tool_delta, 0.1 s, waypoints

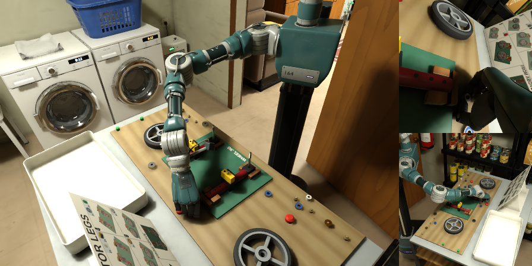R -54 699 471, 0 100 0, 25 0 -97, 8, tips 18 31 106, 18 63 107, 6 44 75, -10 40 66, -22 39 60. Base. Camera 703, -3 64 77, 100 5 0

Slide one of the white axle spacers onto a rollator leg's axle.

R500501500500500500496t500503500i501495500m500500500r500500500l501500500 B500499500
